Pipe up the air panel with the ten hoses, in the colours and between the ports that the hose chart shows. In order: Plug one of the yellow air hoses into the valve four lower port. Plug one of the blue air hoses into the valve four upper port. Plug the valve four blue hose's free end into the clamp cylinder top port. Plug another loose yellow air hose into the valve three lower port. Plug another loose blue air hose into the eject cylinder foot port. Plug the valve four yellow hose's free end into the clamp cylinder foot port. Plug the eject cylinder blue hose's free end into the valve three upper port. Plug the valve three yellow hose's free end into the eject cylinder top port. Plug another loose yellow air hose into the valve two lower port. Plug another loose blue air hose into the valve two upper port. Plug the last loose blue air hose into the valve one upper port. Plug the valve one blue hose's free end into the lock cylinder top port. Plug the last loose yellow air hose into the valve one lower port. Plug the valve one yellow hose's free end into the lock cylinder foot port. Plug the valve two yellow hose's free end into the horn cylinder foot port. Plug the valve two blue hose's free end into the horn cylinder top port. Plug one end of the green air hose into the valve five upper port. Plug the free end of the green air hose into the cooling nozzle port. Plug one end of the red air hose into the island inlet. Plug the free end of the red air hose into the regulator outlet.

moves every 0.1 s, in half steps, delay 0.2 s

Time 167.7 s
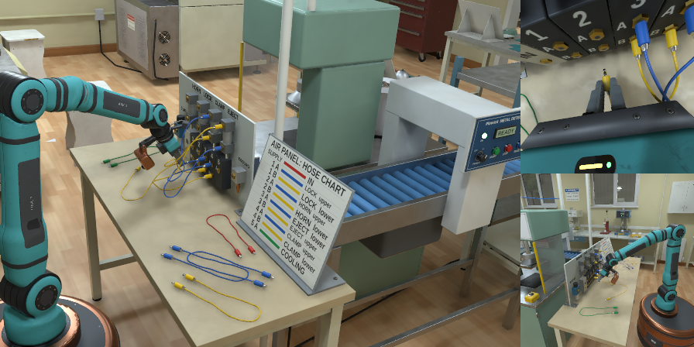C526 R434730732539588529550507414012

hold
hold
hold
R506498502
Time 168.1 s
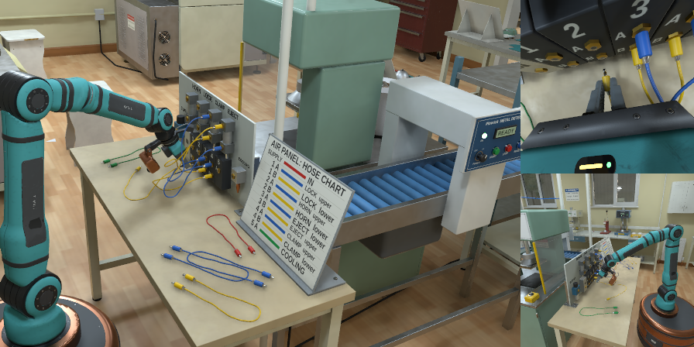C526 R436732733539587530550507414012

R513498504
R519498507
R520498510
R518496509
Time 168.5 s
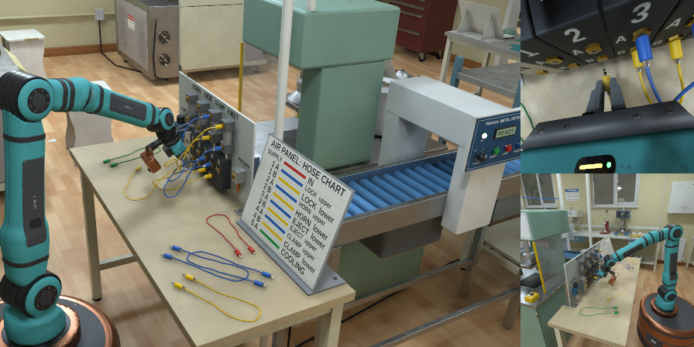C526 R438732734539587530550507414012

R516498509
R514498508501500498500
R516500509503500497500
R518500509
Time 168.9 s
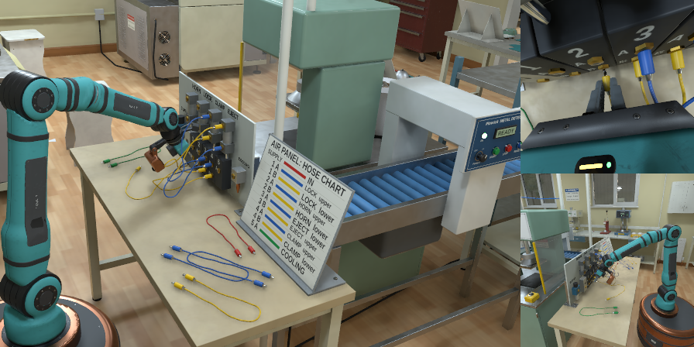C526 R441732736539587530550507414012

R523502513504500495500
R525502515504500493500
R529504516
R525504515506500493500
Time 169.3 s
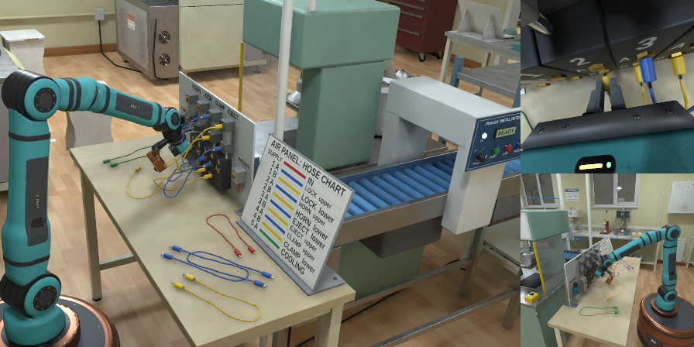C526 R443732737540586530550507414012

R520504512
R509500505502500499500
R498496499499500502500
R495496496499500504500
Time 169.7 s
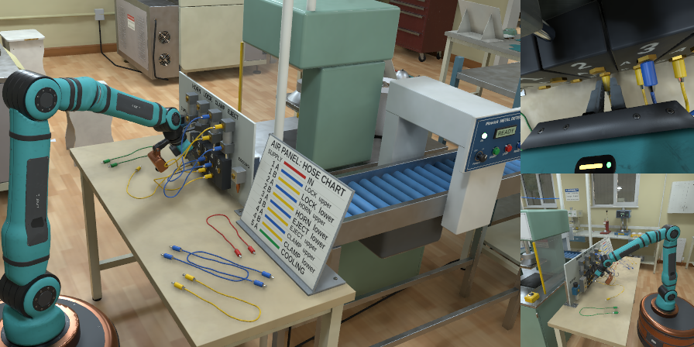C526 R443732737540586530550507414012

R495496495
hold
R497496495
hold
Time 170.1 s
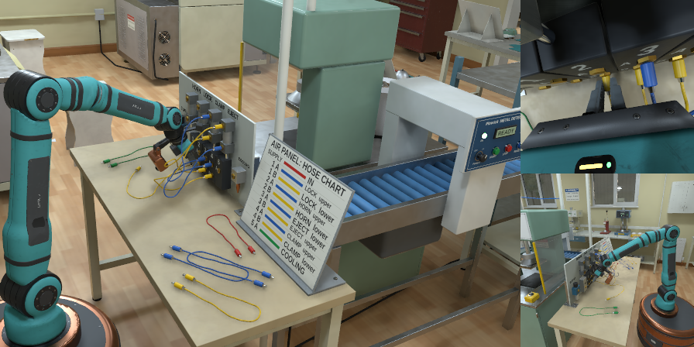C526 R443732737539587530550507414012

hold
R499496498500500500500
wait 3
R497496497500500500510
R497496497500500500508
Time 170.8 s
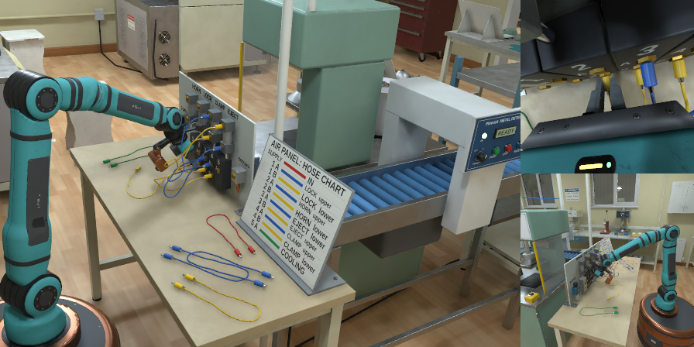C526 R443732737539587530550507414012

hold
hold
R491494493
R471480479499502502500
R449458461498504499500
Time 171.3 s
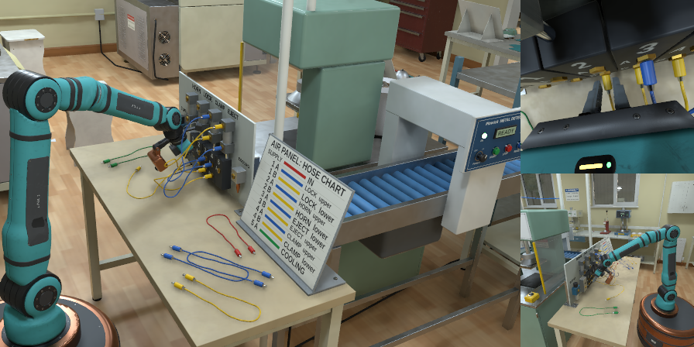C526 R443732737539587530550507414020

R434428440498510499500
R432408423497516497506
R436394409497522497500
R448392398497526497500
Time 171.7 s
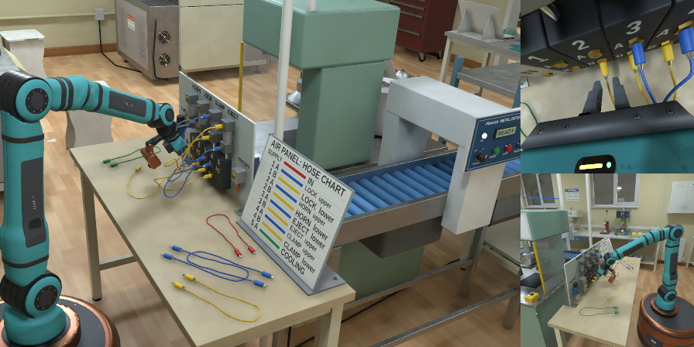C526 R434724730540587528547507412020

R459394387496528499500
R477406375496530499500
R500426361496530499500
R525450351496530499500
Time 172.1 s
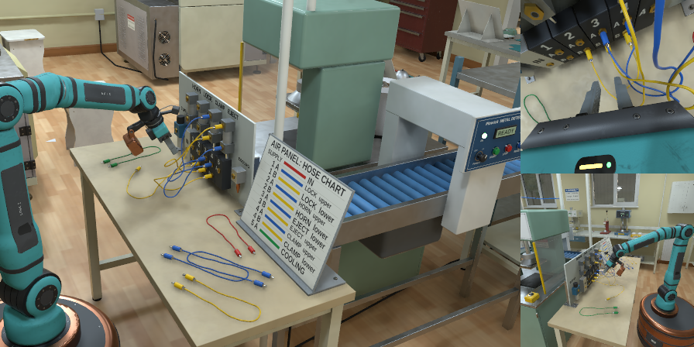C526 R425706712545587520534504406026

R547472347496528501500
R561490349496528501500
R572504354498526501500
R577514358498526499500
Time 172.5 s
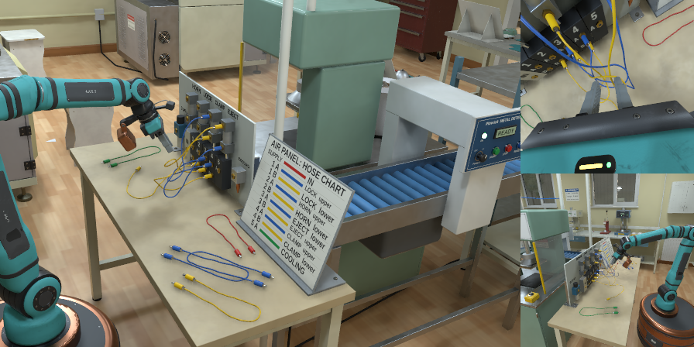C526 R430697687548587511517503402026

R583520359498526499500
R585526362498524499500
R587530362498524499500
R588530365498524499500
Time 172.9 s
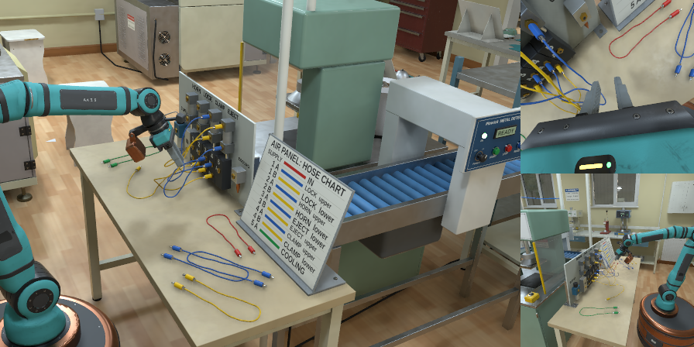C526 R443700663548587503502502400026

R588532365496524499500
R588536365496524499500
R588538365498522499500
R588538365498522499500
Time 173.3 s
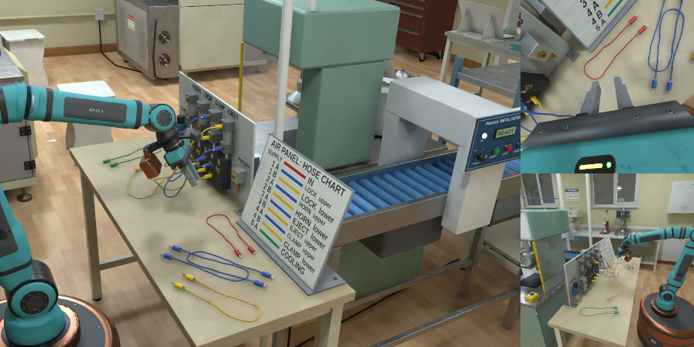C526 R458705640548588496489501401026

R588538365498522499500
R588540365498524499500
R587542367498524499500
R585544366498522499500
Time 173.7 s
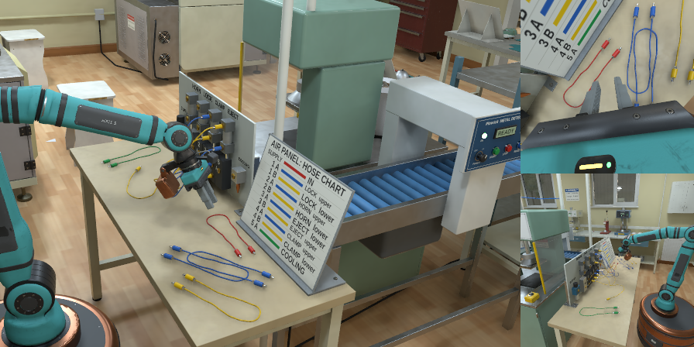C526 R473712617547588489476501403026

R585546368498522499500
R581548373498520499500
R574552384498518499500
R563554403498514499500
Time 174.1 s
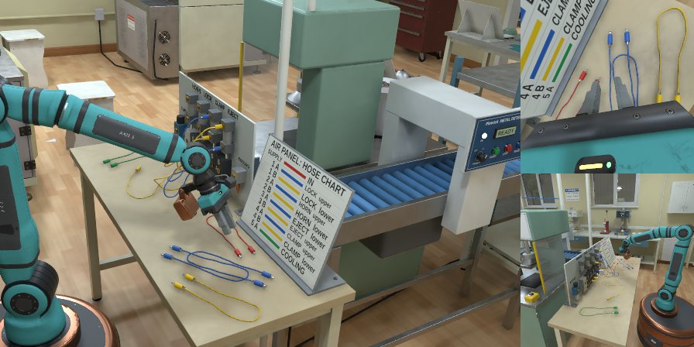C526 R487720594545588483464500407026

R543552427498510499500
R528544454498506499500
R513526477
hold
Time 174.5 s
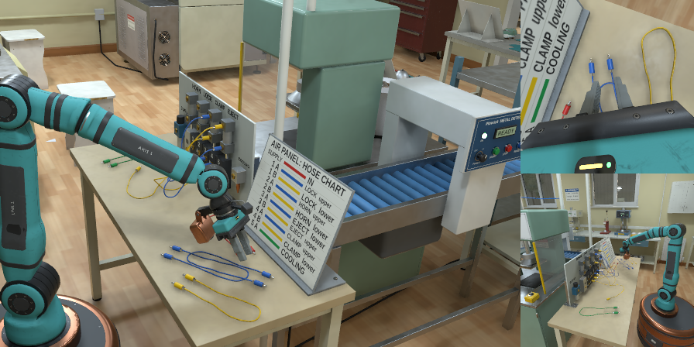C526 R497729578543588479457500410026

hold
hold
R498498499
hold
R496498499
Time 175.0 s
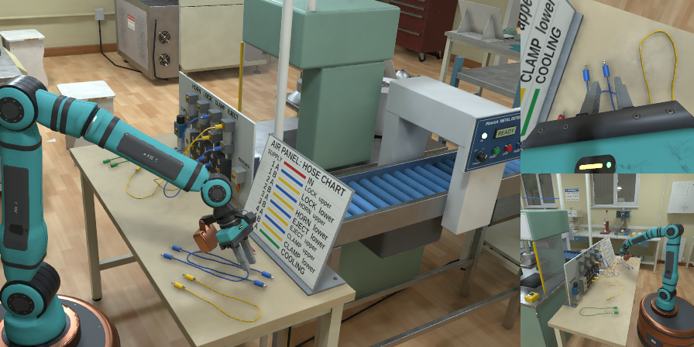C526 R499732577543588478456499410026

hold
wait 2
R502508499
R509520496
R516534494501502498500
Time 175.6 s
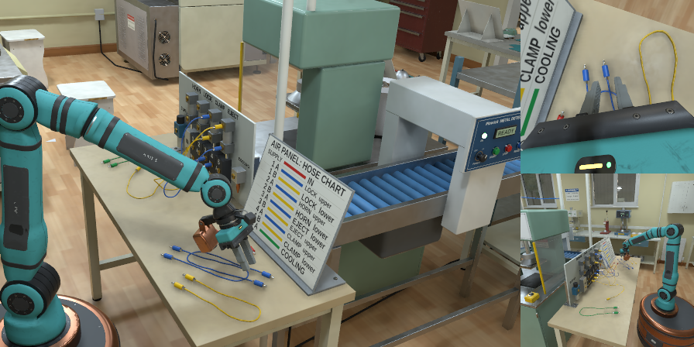C526 R499732576543588478456499410026

R521540491
R521542491
R519540491
R515530492
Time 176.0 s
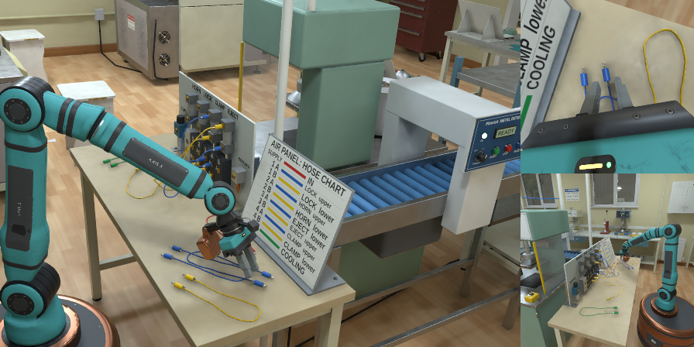C526 R502739575543587478455500411026

R510522494
hold
R501502498
hold
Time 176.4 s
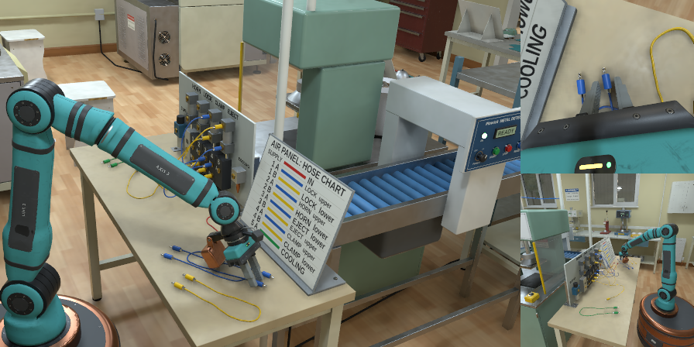C526 R505744574543587478455500411026

R498498499502500501474
hold
hold
hold
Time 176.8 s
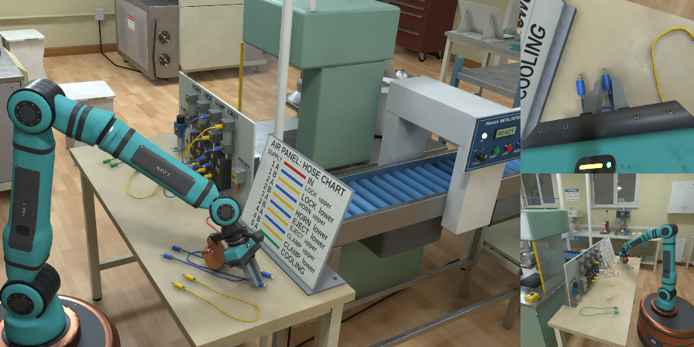C526 R505744574543588479455500411013

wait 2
R488470505
R478442512
R459404526
R444388538
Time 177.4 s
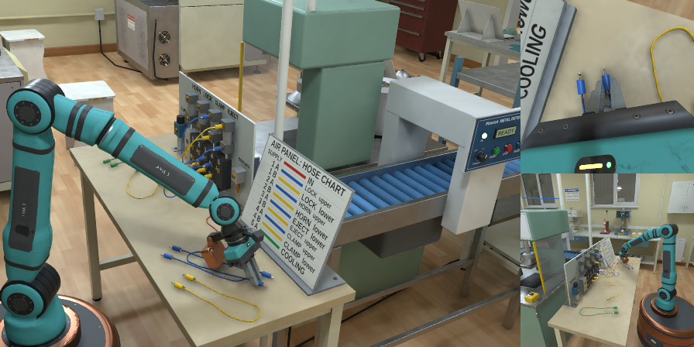C526 R503740575543588479455500411012

R426384550
R409390557500498500500
R397398564500496500500
R392404567500494500500
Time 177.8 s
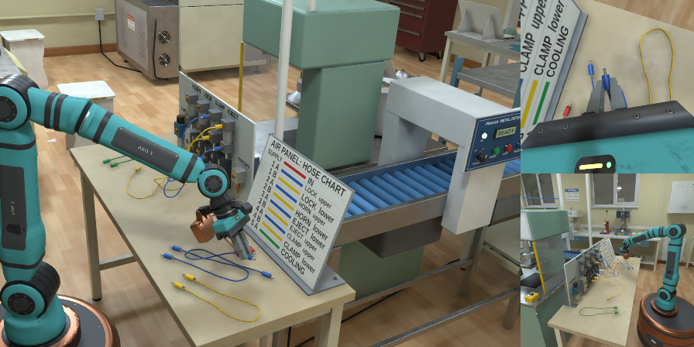C526 R492721583543588479455500411012

R391406569500494500500
R393406572500492500500
R394406574500490500500
R396404575500488500500
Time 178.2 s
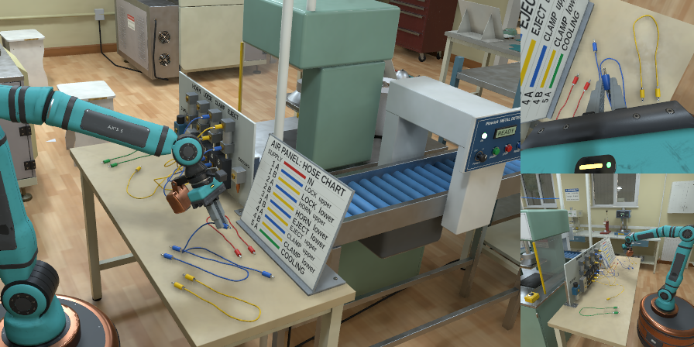C526 R474705595544587480458500409012

R398404575502488501500
R401402578502486501500
R406402584502486501500
R411400587499484502500
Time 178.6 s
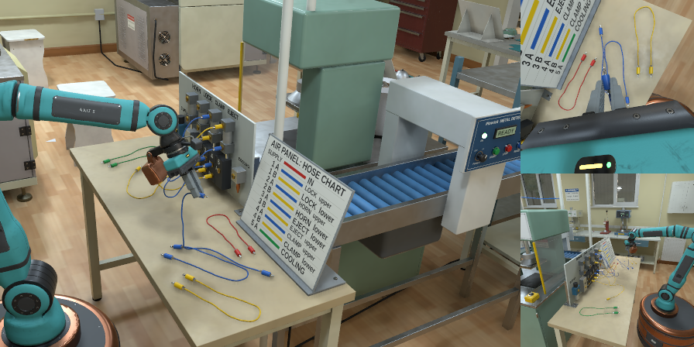C526 R456689608546587483465500406012

R416398591499482502500
R422400594502480501500
R422406601502478501500
R422416609502476501500
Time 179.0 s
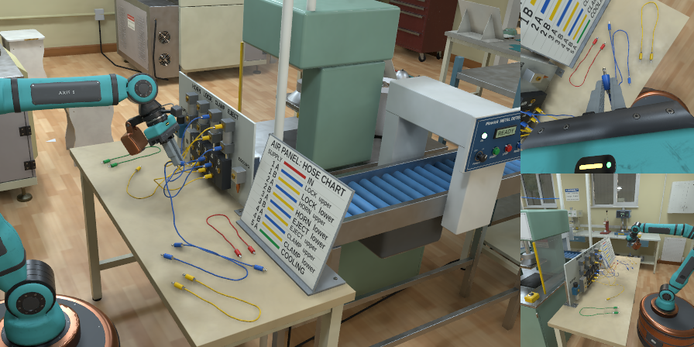C526 R441671624547587487474500403012

R421434619500474500500
R421450627500472500500
R420472635502470501500
R422492638502470501500
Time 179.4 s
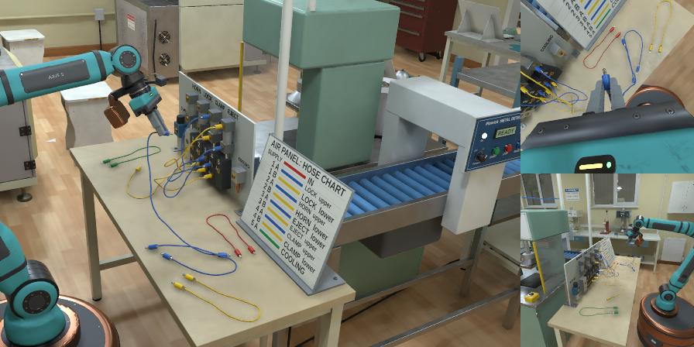C526 R427659643549587494489499401012

R422516638501470502500
R422538636501470502500
R428558631501470502500
R431574626502470501500
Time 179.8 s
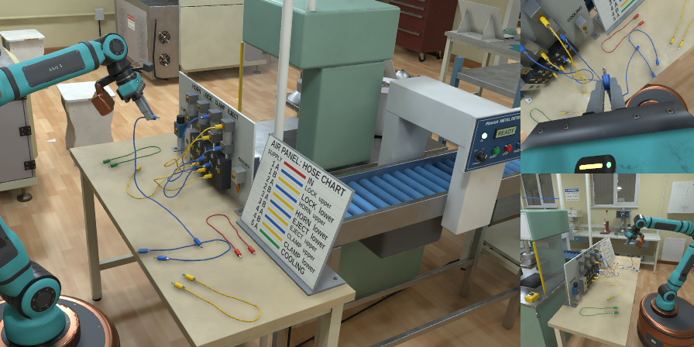C526 R414660667549587502506499400012

R440592616502472501500
R450606611502472501500
R464618604501472502500
R478622600501472502500
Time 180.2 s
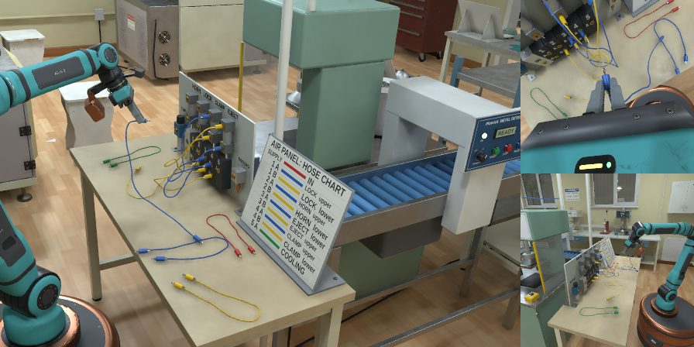C526 R404675687548587510522500402012

R500624598499474502500
R518622592500476500500
R528614585500480500500
R533598574502482501500
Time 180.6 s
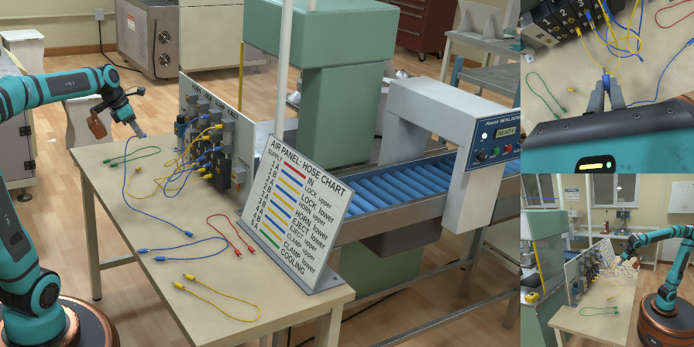C526 R402696704545588517537499407012

R544574564504488501500
R560552559504490501500
R586538562506492502500
R605532569508492502500
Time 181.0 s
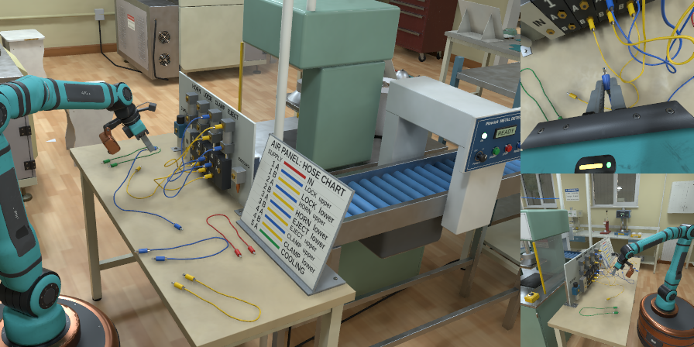C526 R410710716543588522544501410012

R612532569508492502500
R603534562508494502500
R583534546506494502500
R559530533
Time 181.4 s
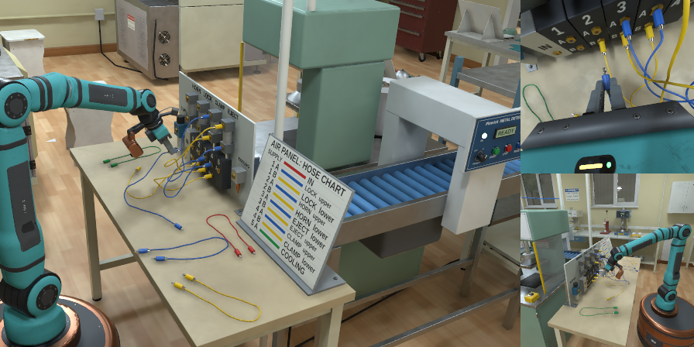C526 R428717728540588527549505413012

R532520517
hold
hold
hold
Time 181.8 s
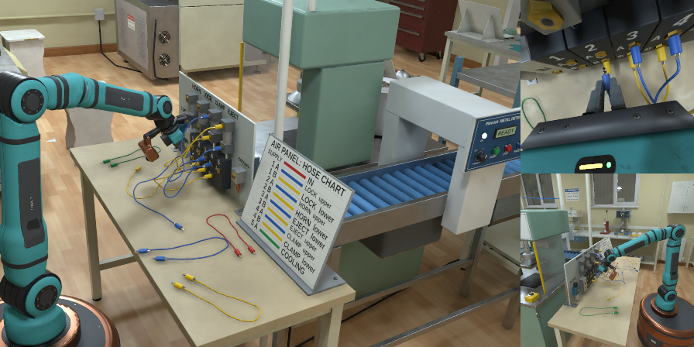C526 R436721733539587529550506414012

hold
R505496504
R510494507
R516494511
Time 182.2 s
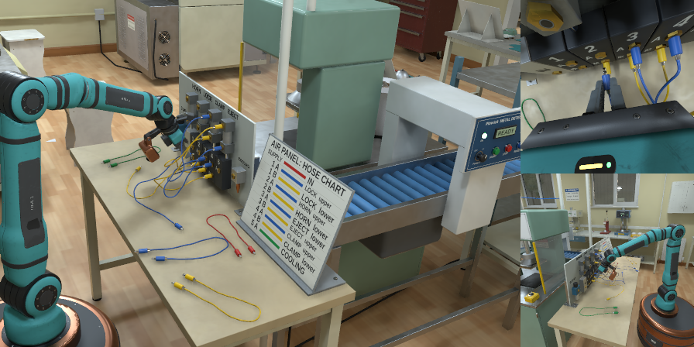C526 R436721733539587529550506414012

R516496511
R516498509
R516500509
R516500509502500499500
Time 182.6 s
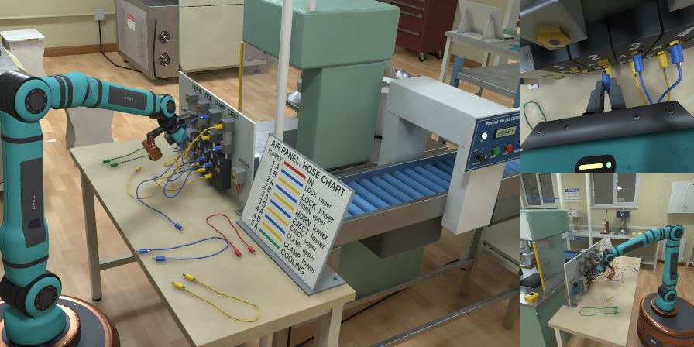C526 R439721735539587529550506414012

R516498509503500497500
R520500512504500495500
R523502513504500495500
R525504515504500493500
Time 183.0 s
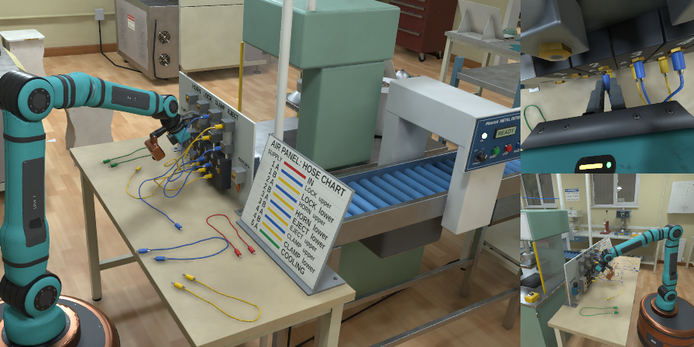C526 R441721736540587529550506413012

R528504518507498491500
R526504518
R520504512
R510500507502500499500
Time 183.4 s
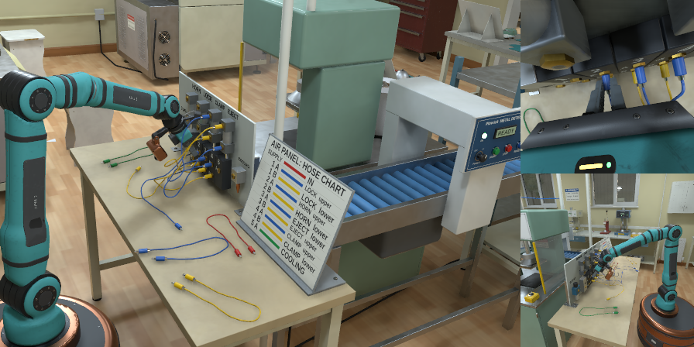C526 R443721737541586530550506414012

R500496500499498502500
R497496497499498504500
R495496496
hold
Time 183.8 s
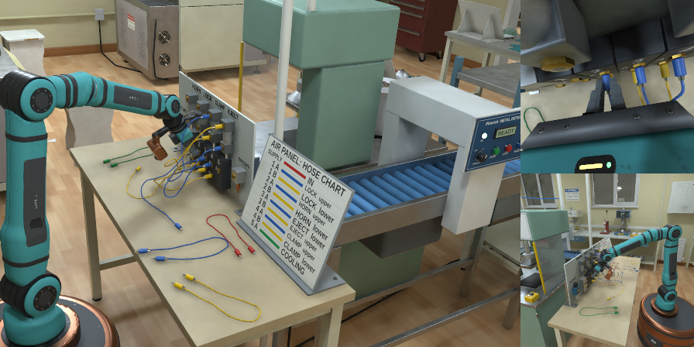C526 R443721737539587529550506414012

hold
R497496497500500500510
R497496497500500500508
hold
hold
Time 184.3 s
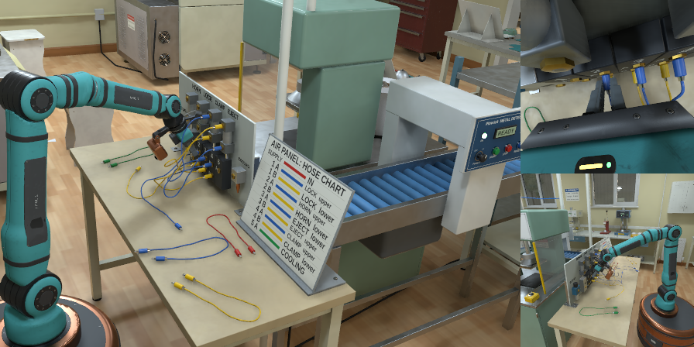C526 R442721737539587529550506414022

R497496497500502500500
R480486484500506500500
R459472468500512500500
R434462440500530500500
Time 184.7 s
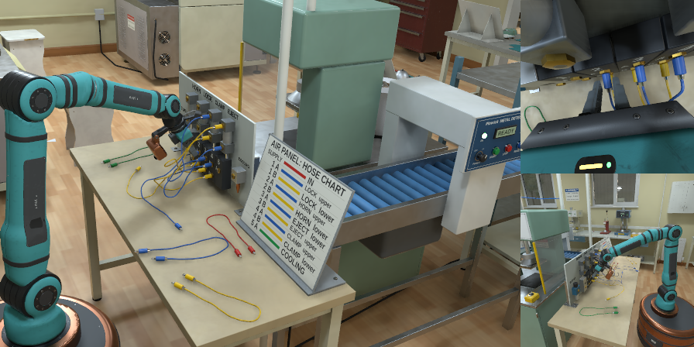C526 R442720737539587529550506414020

R422460416500550500506
R420464394498570501500
R425472381498580501500
R436478372498586501500
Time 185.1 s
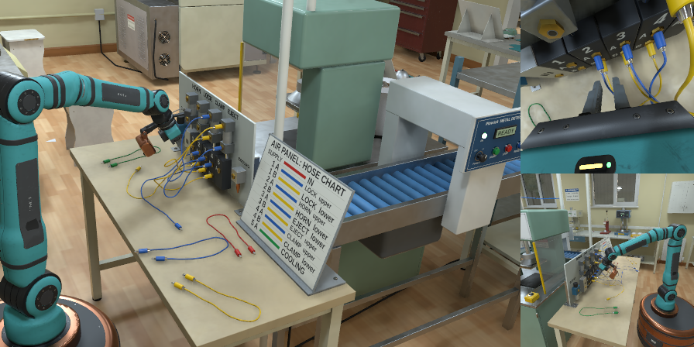C526 R431715726544587521532507405026

R449486365498588501500
R463490359498590501500
R477496354497590503500
R490498352499590504500
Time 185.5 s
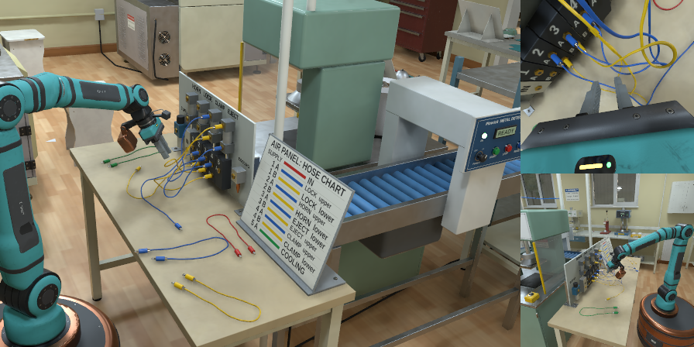C526 R420711704548588496482506402026

R496500351499590504500
R504502354499590502500
R507504357497590503500
R512506360497590503500
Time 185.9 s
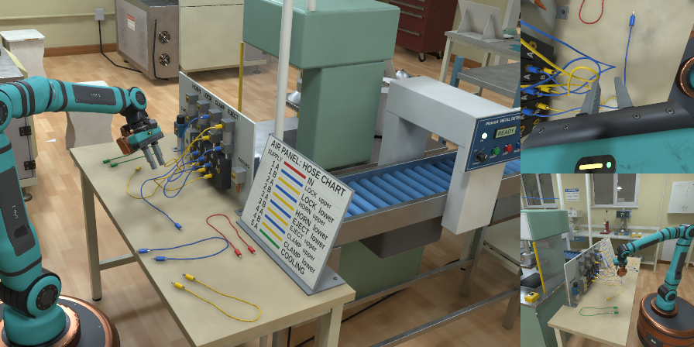C526 R418711679538589473434505425026

R518506364499592504500
R523508367499594502500
R528512373499596502500
R534516381498596501500
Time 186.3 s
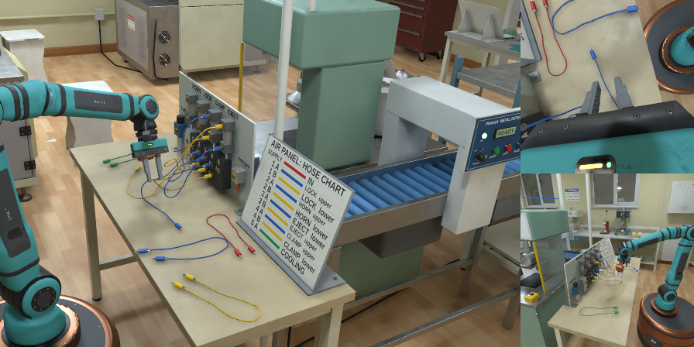C526 R420713655517589458405504470026

R538518388497596503500
R542520394497598503500
R545520398499600504500
R547522401499600504500
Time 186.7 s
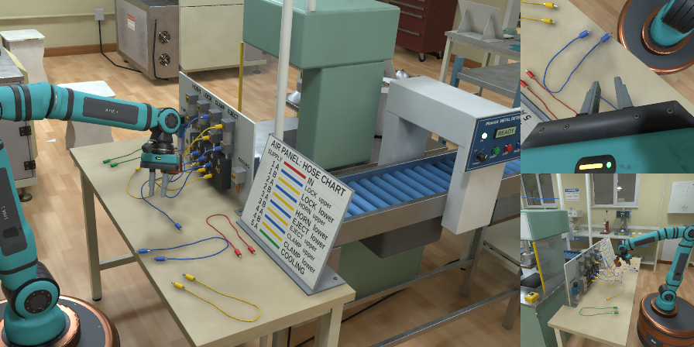C526 R426715635489589455404502527026

R548526403499598504500
R546530403499598504500
R544534404499596502500
R536540410499588502500
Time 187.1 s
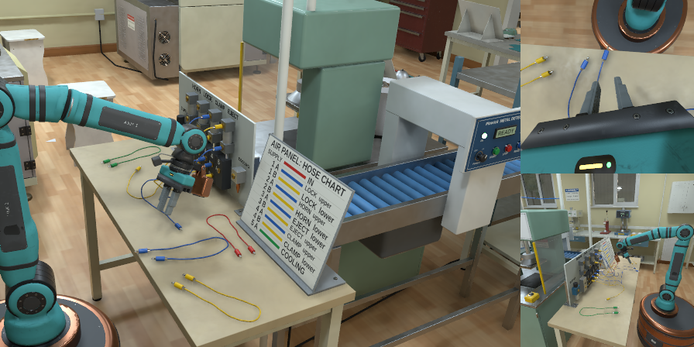C526 R434720618464588469436501577026

R527544420499574502500
R513546439500552500500
R502542457500532500500
R494530477
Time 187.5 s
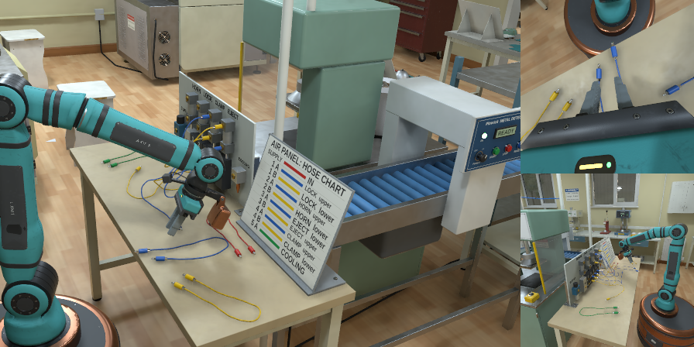C526 R440727603452587491482500598026

hold
hold
hold
R492508498501500498500
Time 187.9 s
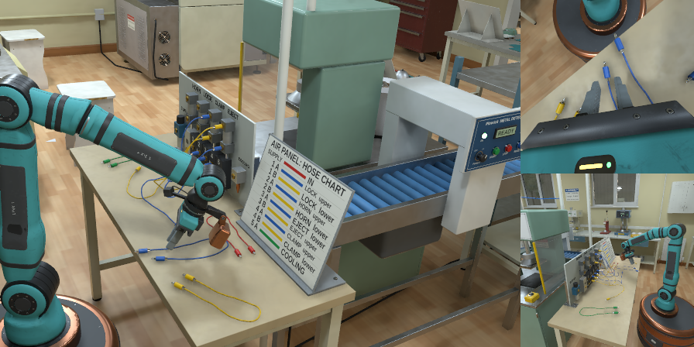C526 R439732599451587496492500600026

R487520496
R478532496
R476538495
R474540495
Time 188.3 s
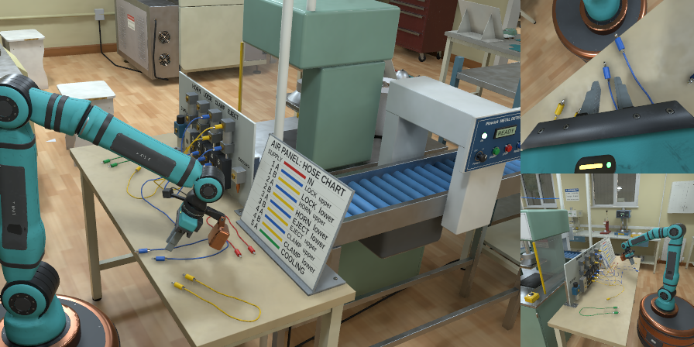C526 R438734598452588496492500600026

R476538495
R480532497
R486522498
hold
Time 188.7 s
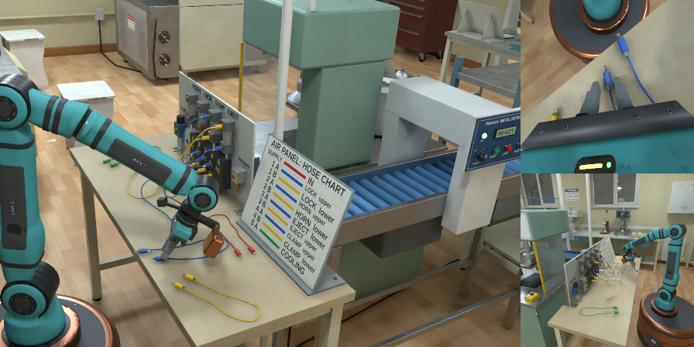C526 R434741598452587496492500600026

hold
hold
R498498499500500500474
hold
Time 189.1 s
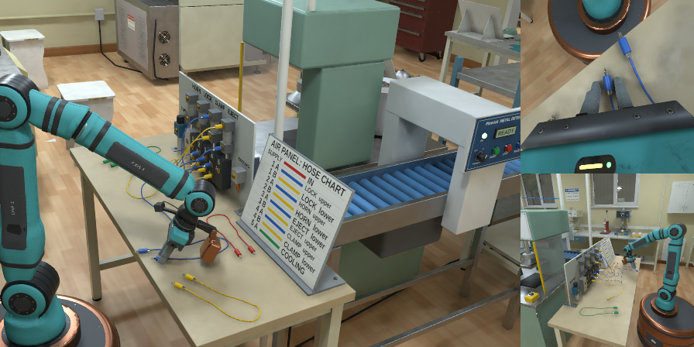C526 R433744598452588496492500600026

hold
hold
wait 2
R501470504501498498500
R506438508501496498500
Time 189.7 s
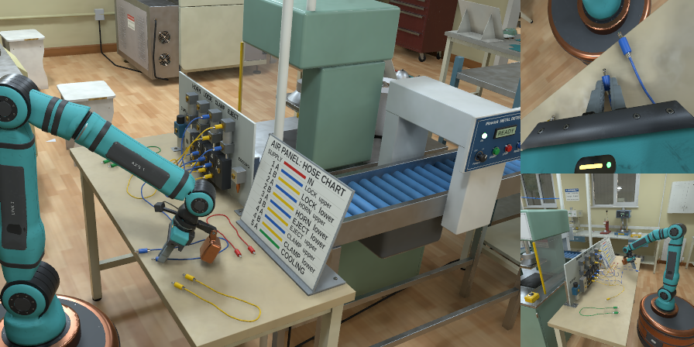C526 R433744598452587496492500600012

R514398516501490498500
R521374522500482500500
R527356528499474502500
R531350531499468502500
